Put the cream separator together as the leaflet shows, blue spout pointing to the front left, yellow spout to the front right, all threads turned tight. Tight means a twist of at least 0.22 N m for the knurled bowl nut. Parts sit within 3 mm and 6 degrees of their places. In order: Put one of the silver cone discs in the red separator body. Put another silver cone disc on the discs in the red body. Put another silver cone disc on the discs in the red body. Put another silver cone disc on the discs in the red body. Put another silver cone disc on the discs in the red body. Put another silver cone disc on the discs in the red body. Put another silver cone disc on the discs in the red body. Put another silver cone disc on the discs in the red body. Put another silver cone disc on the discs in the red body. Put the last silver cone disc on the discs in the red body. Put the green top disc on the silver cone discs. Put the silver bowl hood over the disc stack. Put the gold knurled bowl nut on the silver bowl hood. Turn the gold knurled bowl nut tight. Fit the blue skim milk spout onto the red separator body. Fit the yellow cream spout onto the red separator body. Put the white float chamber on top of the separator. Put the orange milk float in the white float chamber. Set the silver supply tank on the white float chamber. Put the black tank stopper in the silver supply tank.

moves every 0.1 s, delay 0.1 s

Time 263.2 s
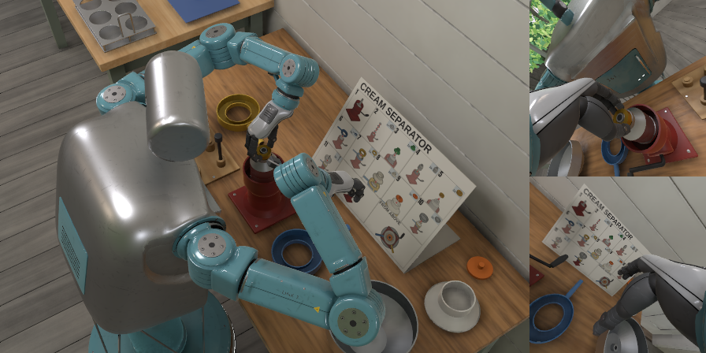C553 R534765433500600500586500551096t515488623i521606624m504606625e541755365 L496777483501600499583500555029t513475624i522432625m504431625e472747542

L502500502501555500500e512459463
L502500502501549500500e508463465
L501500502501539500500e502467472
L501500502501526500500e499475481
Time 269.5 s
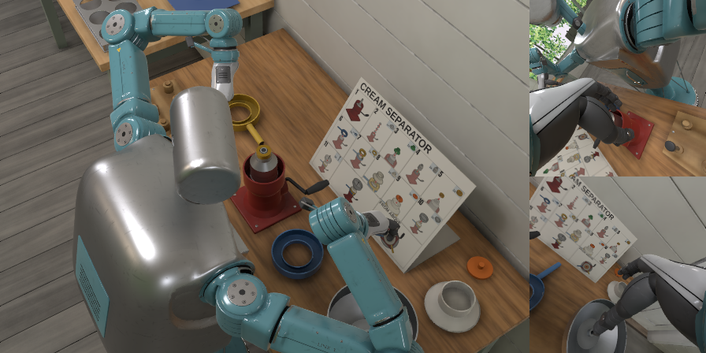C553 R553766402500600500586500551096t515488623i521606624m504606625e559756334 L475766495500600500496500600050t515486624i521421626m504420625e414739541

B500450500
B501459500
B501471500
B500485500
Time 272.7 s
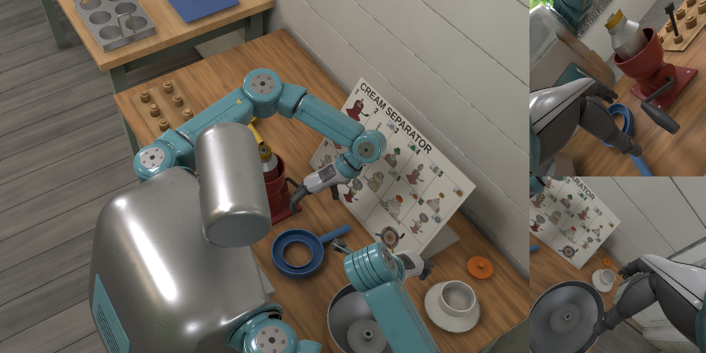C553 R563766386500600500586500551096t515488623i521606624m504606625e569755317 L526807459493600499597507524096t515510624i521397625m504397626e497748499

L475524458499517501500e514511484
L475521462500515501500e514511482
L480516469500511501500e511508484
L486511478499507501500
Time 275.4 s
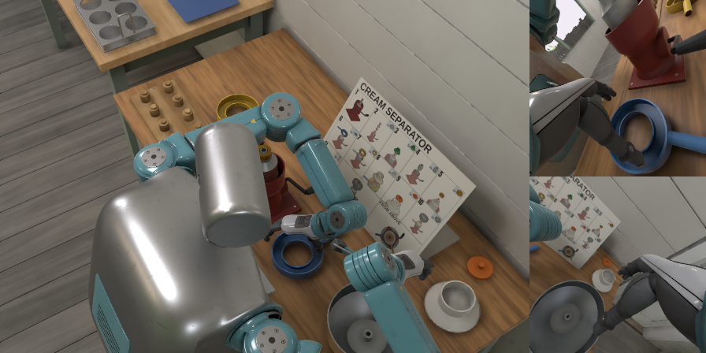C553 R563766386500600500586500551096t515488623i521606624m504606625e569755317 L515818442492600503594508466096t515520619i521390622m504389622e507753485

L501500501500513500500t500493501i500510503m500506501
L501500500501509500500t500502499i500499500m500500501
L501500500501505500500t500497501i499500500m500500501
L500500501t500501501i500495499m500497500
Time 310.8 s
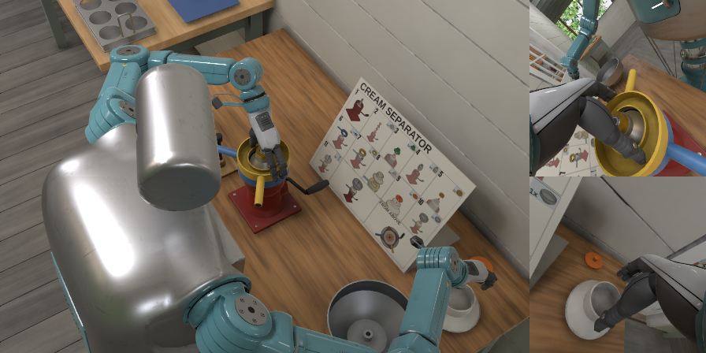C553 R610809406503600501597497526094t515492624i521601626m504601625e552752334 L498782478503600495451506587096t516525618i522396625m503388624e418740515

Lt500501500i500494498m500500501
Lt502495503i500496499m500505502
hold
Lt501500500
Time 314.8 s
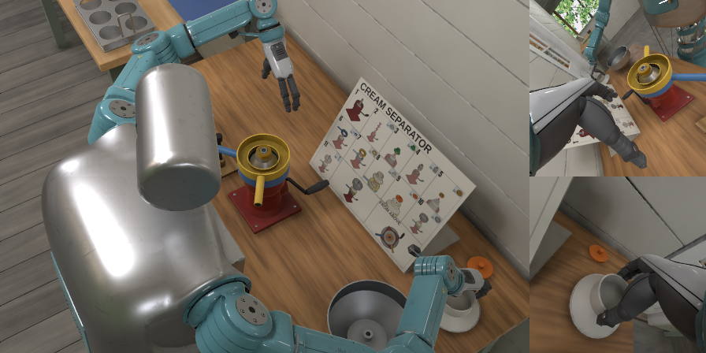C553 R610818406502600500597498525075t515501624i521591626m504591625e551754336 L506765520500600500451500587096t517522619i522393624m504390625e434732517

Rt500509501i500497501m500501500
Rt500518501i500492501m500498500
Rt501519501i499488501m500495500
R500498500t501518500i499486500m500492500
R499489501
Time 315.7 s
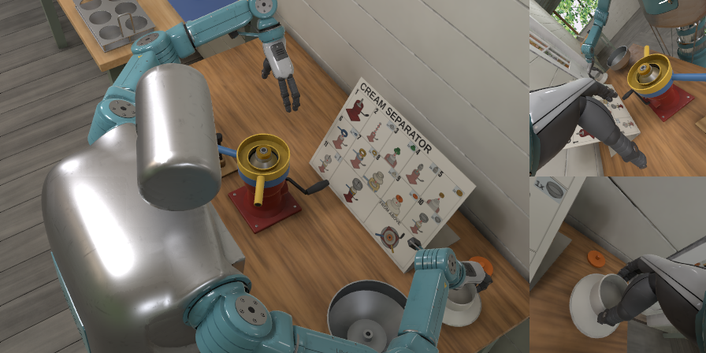C553 R607808408502600500596498529073t515502625i521591626m504591626e553750333 L506765520500600500451500587096t517523619i522393624m504390625e434732517

R474456517500490500500e508483497
R470458521500488500500
R467463523499487501500
R463470525499485501500
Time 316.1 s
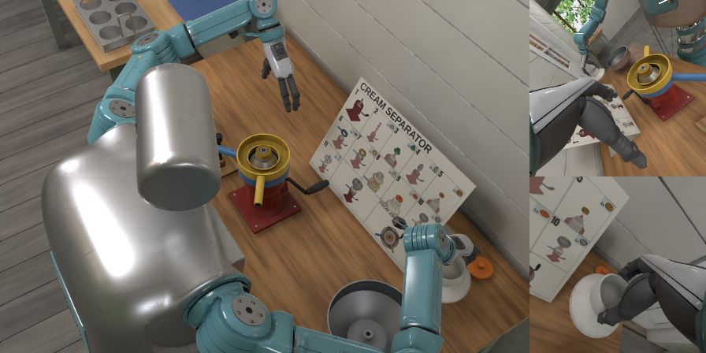C553 R594788416502600501589498546073t515502625i521591626m504591626e556744333 L506765520500600500451500587096t517523619i522393624m504390625e434732517

R459476528500484501500
R457481529500483500500
R456483530500483500500e503495518
R456485530500483501500
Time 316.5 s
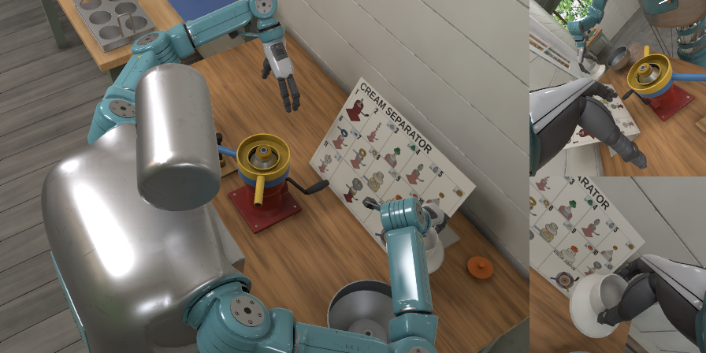C553 R579780427503600501577497563073t515502625i521591626m504591626e557743339 L506765520500600500451500587096t517523619i522393624m504390625e434732517

R456485530500482501500
R456484530500482500500
R456484530500483500500
R455485530500483501500
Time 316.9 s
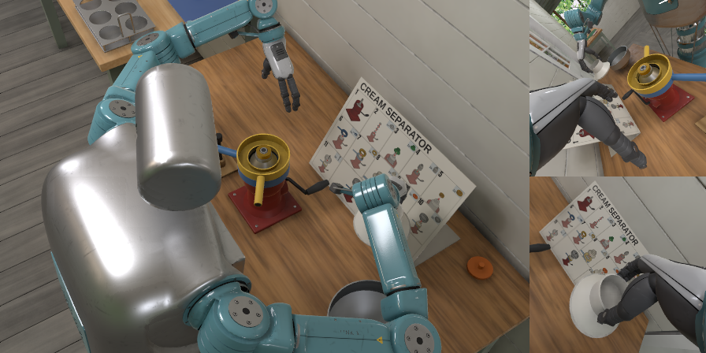C553 R557773441502600501556498583073t515502625i521591626m504591626e557741350 L506765520500600500451500587096t517523619i522393624m504390625e434732517

R456485530500482501500e497492531
R456484529500482500500e496490532
R456484529500483500500e494491533
R456485530500483500500e491491534
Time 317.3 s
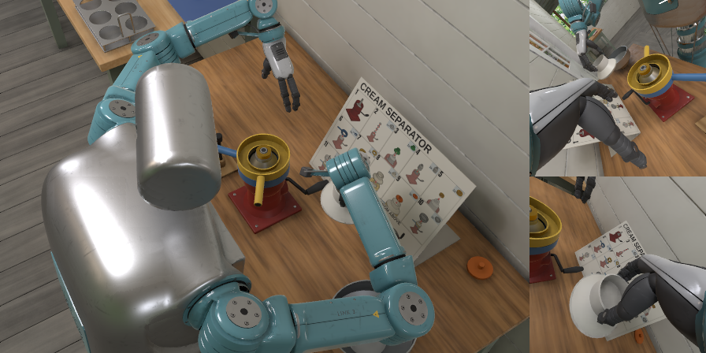C553 R541767452501600501536498593073t515502625i521591626m504591626e555738364 L506765520500600500451500587096t517523619i522393624m504390625e434732517

R457484530500483500500
R456484530501483501500
R455485530501482501500
R455487530500482500500
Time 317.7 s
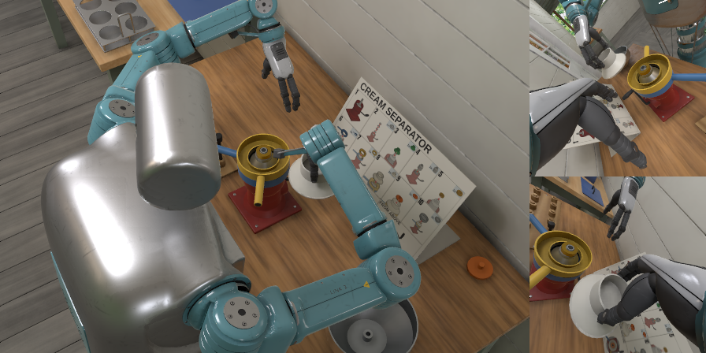C553 R522761465500600502512498599073t515502625i521591626m504591626e549734379 L506765520500600500451500587096t517523619i522393624m504390625e434732517

R455490530500482500500e484477533
R456495529501483500500e485468530
R460498527501484500500e484467526
R468499522500487501500e484474521
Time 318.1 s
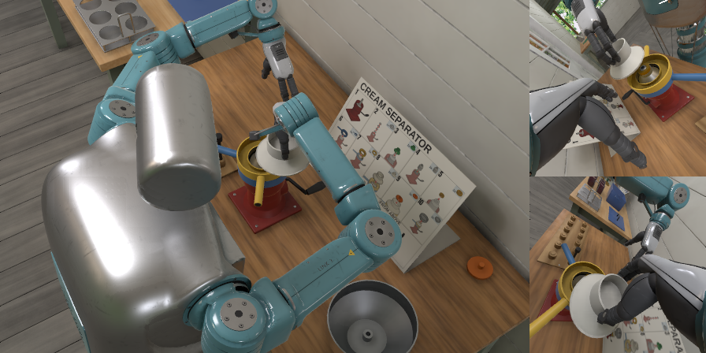C553 R503757477501600501486499599073t515502625i521591626m504591626e542722392 L506765520500600500451500587096t517523619i522393624m504390625e434732517

R478500515500491501500e488482514
R489500508e494490506
R497500502501499500500
hold
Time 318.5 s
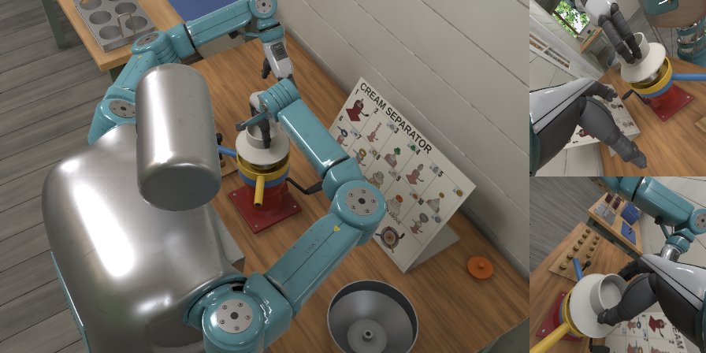C553 R495757483500600501475499597073t515502625i521591626m504591626e538717396 L506765520500600500451500587096t517523619i522393624m504390625e434732517

R501500500
R501501501
R501508500e501499499
R501516499e501498500
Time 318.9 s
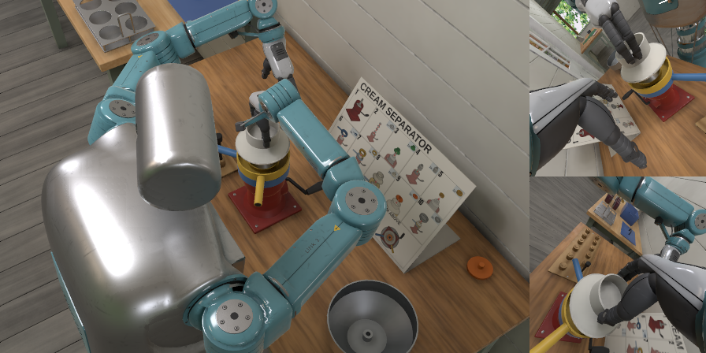C553 R495758483500600502475498597073t515502625i521591626m504591626e538717396 L506765520500600500451500587096t517523619i522393624m504390625e434732517

R501518500500500499500e501501499
R501516500e500505500
R500513500e500506499
R500509499
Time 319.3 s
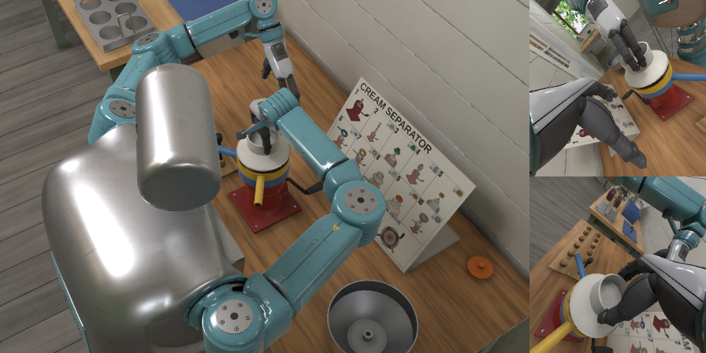C553 R496765483501600502475499597073t515502625i521591626m504591626e538719396 L506765520500600500451500587096t517523619i522393624m504390625e434732517

R500505500
hold
hold
hold
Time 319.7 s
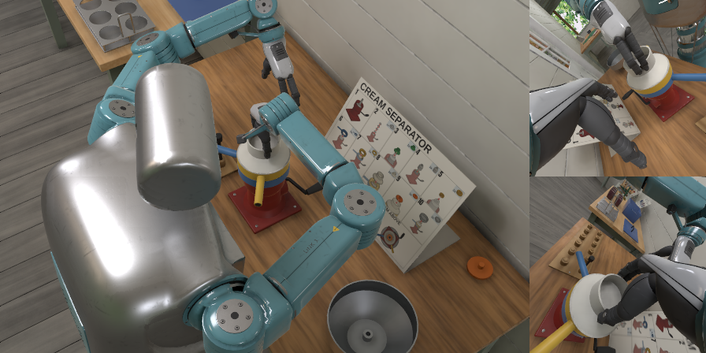C553 R496767483501600502475499597075t515501625i521591626m504591625e538719396 L506765520500600500451500587096t517523619i522393624m504390625e434732517

Rt500510500i500494500m500497499
Rt501500500i500499500m500499500
Rt500499500i500501500m500501500
Rt500499500i500502500m500502500
Rt500499500i500502500m500503500
Rt500498500i500503500m500503500
Rt500493500i500506500m500508500
Rt500494500i500506500
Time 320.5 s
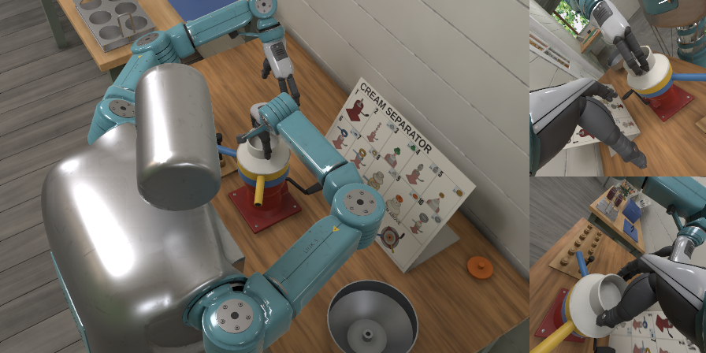C553 R496767483501600502475499597088t515494625i521598626m504599626e538719396 L506765520500600500451500587096t517523619i522393624m504390625e434732517

Ri500504500
Ri500502500
R500494499
R500484499
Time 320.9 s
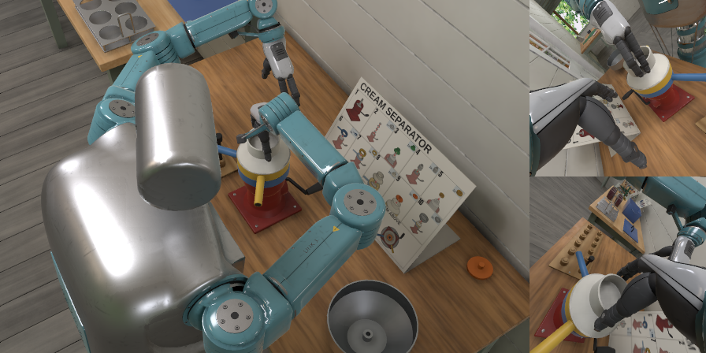C553 R496766483501600502475499597093t515493625i521601626m504601625e538719396 L506765520500600500451500587096t517523619i522393624m504390625e434732517

R505476496
R511472490e510482491
R520473483e517475482
R529477475e523477472
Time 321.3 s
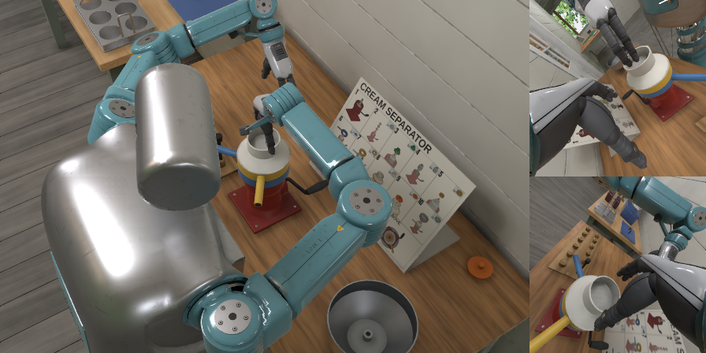C553 R502754477501600502475498597093t515493625i521601626m504601625e543711391 L506765520500600500451500587096t517523619i522393624m504390625e434732517

R535480469e526486465
R537482467e525493463
R538482467e522494463
R538482467e519497464
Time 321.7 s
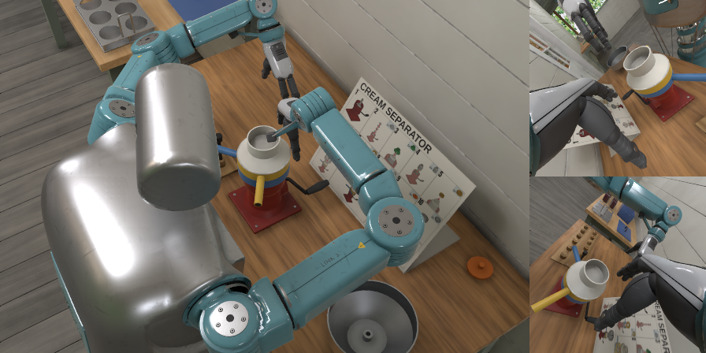C553 R518746463501600502475498597093t515493625i521601626m504601625e553707376 L506765520500600500451500587096t517523619i522393624m504390625e434732517

R537482467499500501500e517502463
R537483467
R537483468498500500500
R537482468
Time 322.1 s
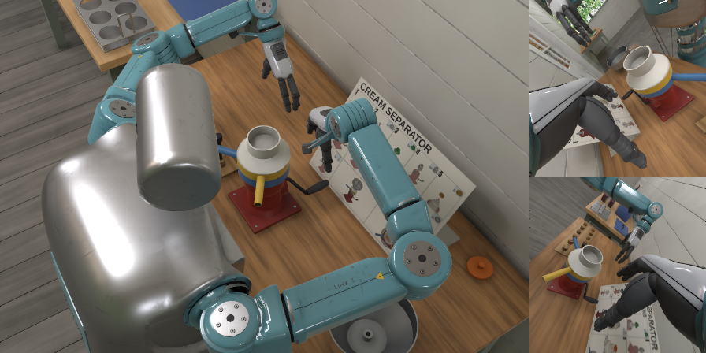C553 R533739450500600501475499597093t515493625i521601626m504601625e559707361 L506765520501600500451500587096t517523619i522393624m504390625e434732517

R537481468
R537482467
R537482467
R537482467e502496471
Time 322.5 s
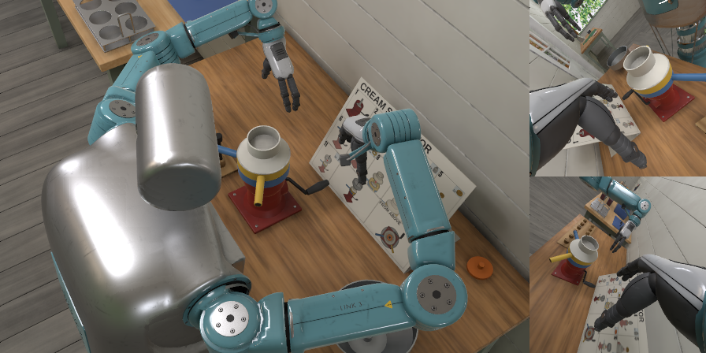C553 R547732437500600501475499597093t515493625i521601626m504601625e562707347 L506765520501600500451500587096t517523619i522393624m504390625e434732517

R536483468e500493473
R535484470499500500500e499494477
R530485475e499496484
R522490481
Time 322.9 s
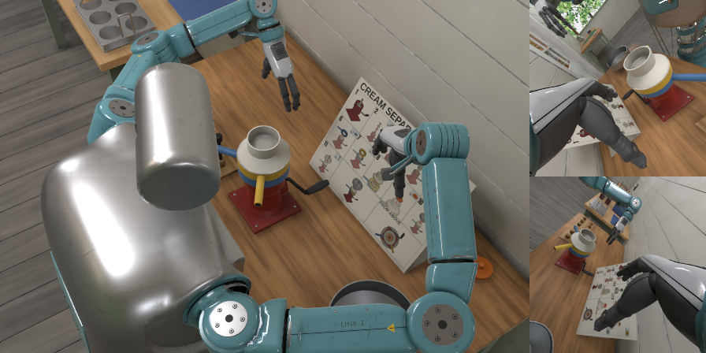C553 R561725425500600501475499597093t515493625i521601626m504601625e562705337 L506765520500600500451500587096t517523619i522393624m504390625e434732517

R513494489499500500500
R505497495
R501499499
hold
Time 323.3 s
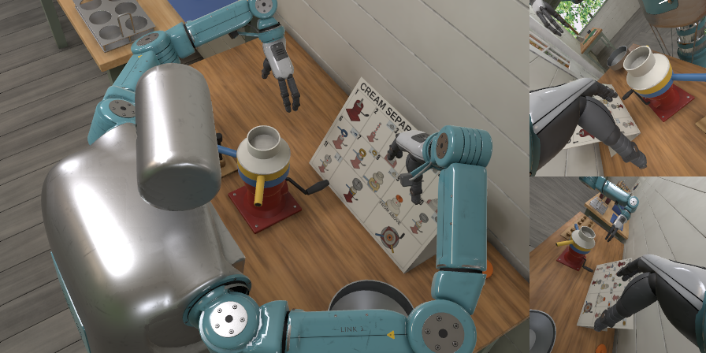C553 R565723422500600500475500597093t515493625i521601626m504601625e562704335 L506765520500600500451500587096t517523619i522393624m504390625e434732517

hold
B500505500
B500517500
B499533500
B499545500
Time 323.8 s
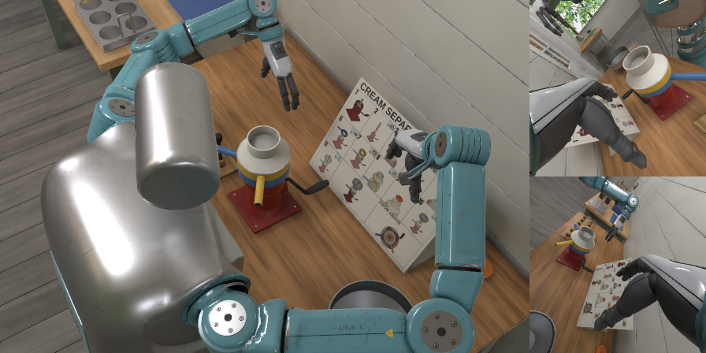C553 R561723427500600500475500597093t515493625i521601626m504601625e558704341 L503765526500600500451500587096t517523619i522393624m504390625e430732523

B499551499
B499548499
L501500499 B500538500
B500522500
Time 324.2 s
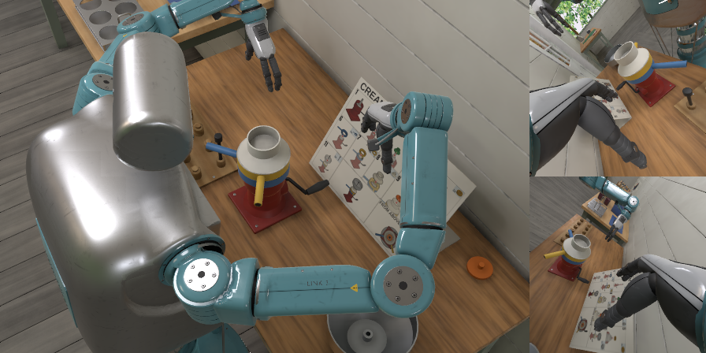C553 R551723444500600500475500597093t515493625i521601626m504601625e547704359 L493766542501600500451500587096t517523619i522393624m504390625e420732541

hold
hold
hold
hold
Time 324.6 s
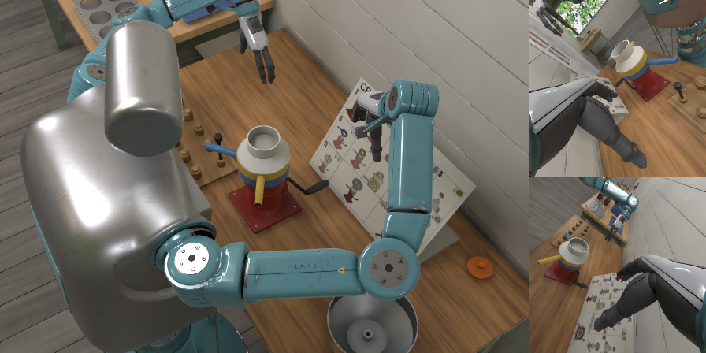C553 R550723446500600500475500597093t515493625i521601626m504601625e546704360 L492765544500600500451500587096t517523619i522393624m504390625e419732542

hold
hold
hold
hold
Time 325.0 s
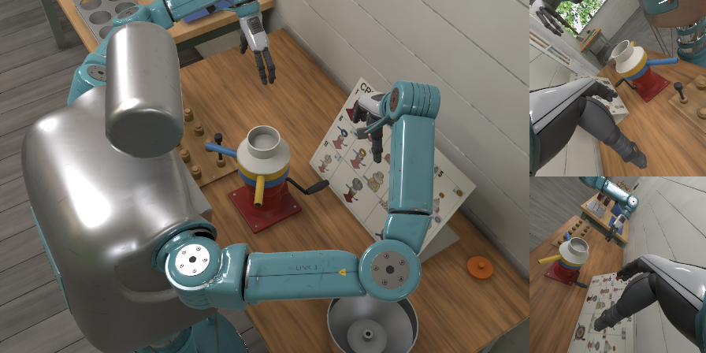C553 R550723446500600500475500597093t515493625i521601626m504601625e546704360 L491765545500600500451500587096t517523619i522393624m504390625e419732542

hold
R500501500 L500501500
R501506500e502513504 L500506500e502510499
R501513500e505526507 L500513500e503520500
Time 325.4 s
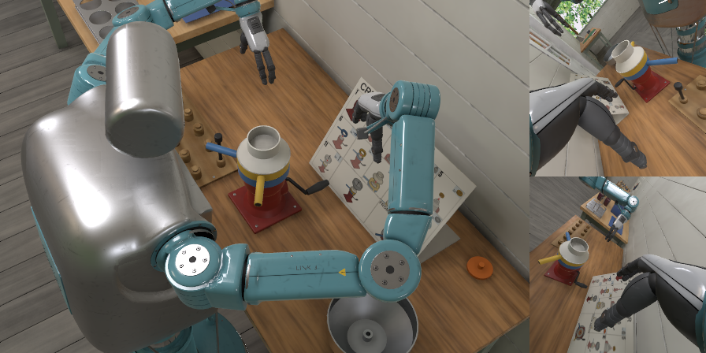C553 R550723446500600500475500597093t515493625i521601626m504601625e547706360 L491766545501600500451500587096t517523619i522393624m504390625e419733542

R501520501e507533508 L501519500e504528501
R501523501e507535507 L502523500e504531501
R500527501e507537506 L501528500e503532501
R500527500500500501500e507535505 L500527500e502530501
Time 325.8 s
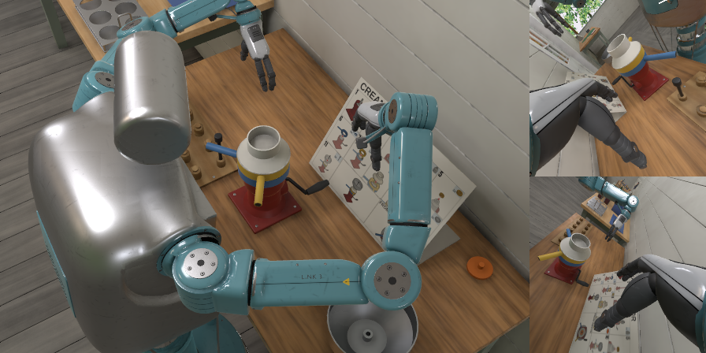C553 R550732447500600500475500597093t515493625i521601626m504601625e549721363 L492775545500600500451500587096t517523619i522393624m504390625e420746542

R501522500e506529505 L500522501500500501500e501526502
R501519500e506526505 L500519500e502524503
R500520500e506527505 L500521500e501525503
R500521500e506526505 L500521500e500525503
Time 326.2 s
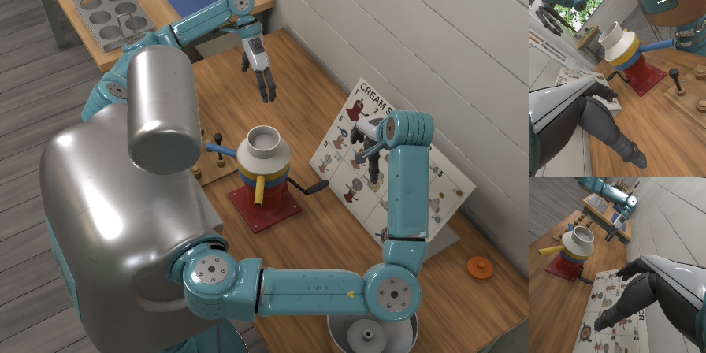C553 R550743447499600500475500597093t515493625i521601626m504601625e552734365 L492786545500600500451500587096t517523619i522393624m504390625e421757543

R500521500e506526504 L500520500e500524503
R500519500e506525505 L500519500e500524503
R500519500e507525505 L500520500e500524503
R500521500e507526505 L500521500e500525503
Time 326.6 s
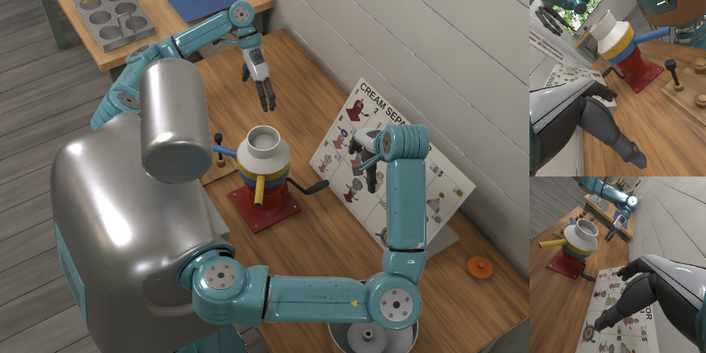C553 R550751447499600500475500597093t515493625i521601626m504601625e555745366 L492793545500600500451500587096t517523619i522393624m504390625e421767544

R500521500e507526505 L500521500e500525503
R500520500e507526505 L500519500e500524503
R499519500e507526505 L499519500e500524503
R499520500e507526506 L499520500e500524503
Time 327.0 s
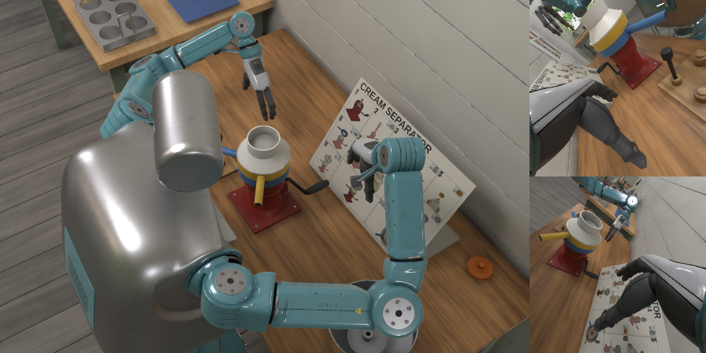C553 R550760447499600500475500597093t515493625i521601626m504601625e558756368 L492802545500600500451500587096t517523619i522393624m504390625e421778546

R499518499e507525506 L500518500e500523503
R499512499500500499500e508521508 L500512500e501521504
R499505499e505513507 L499505500500500499500e501514503
hold
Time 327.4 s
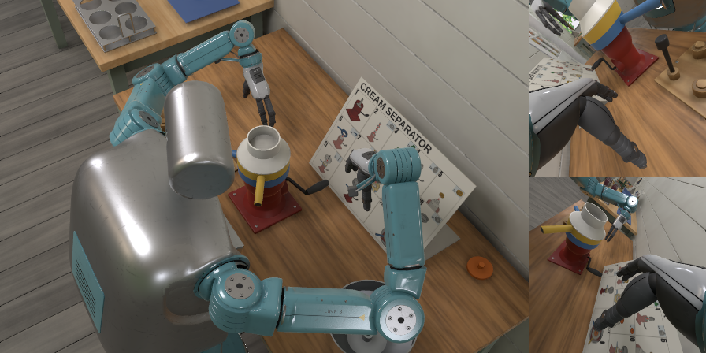C553 R550766446500600500475500597093t515493625i521601626m504601625e561765371 L491808545500600500451500587096t517523619i522393624m504390625e421786547

L499499499
L500501499
L501502500
Rt500499500
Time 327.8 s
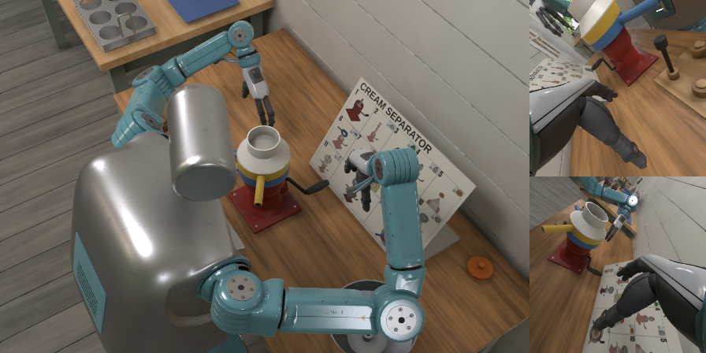C553 R550766446500600500475500597093t515493625i521601626m504601625e560765371 L491808545501600500451500587096t517523619i522393624m504390625e421786547

R506500499500502500500t500505500i500495500m500494500
R517500497500505500500t500511500i500489500m500488500
R531501494500508500500i500490499m500488500
R543501492500511500500i500491500m500488500
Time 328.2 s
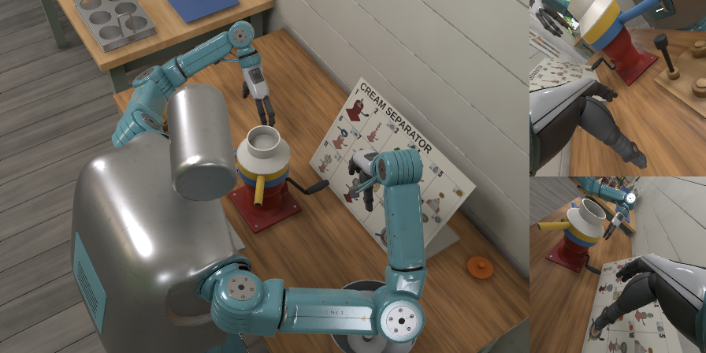C553 R554766445500600500480500598076t515501626i521592626m504592625e560765369 L491808545501600500451500587096t517523619i522393624m504390625e421786547

R550501491500514500500t500505499i500489500m500488500
R553500491500515500500t500509499i500488500m500488500
R553501490500515500500t500510500i500490500m500488500
R553501490501514499500t500510500i500489500m500488500
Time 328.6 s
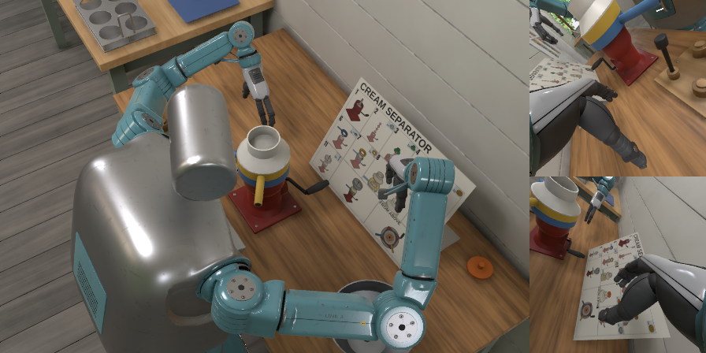C553 R575766442499600500499500600053t515510624i521579626m504577625e560763366 L491808545501600500451500587096t517523619i522393624m504390625e421786547

R553501490501514499500t500511500i500488500m500495500
R554500491500515499500t500510500i500494500m500494500
R553501491500515499500t500511500i500495500
R553502491500515499500t500503499i500495499m500496499
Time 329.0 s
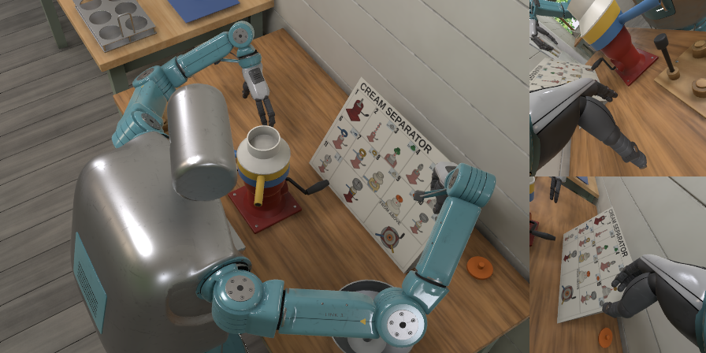C553 R598766437499600501520499598030t515522625i521567626m504568626e561759369 L491808545501600500451500587096t517523619i522393624m504390625e421786547

R551510491500514499500t501513497i500488497m501494498
R547520492500513498500t500501500i500499500m500499500
R538532494500511498500t500508498i500497499m500498499
R527543496500508499500t499497501i500506501m500503501
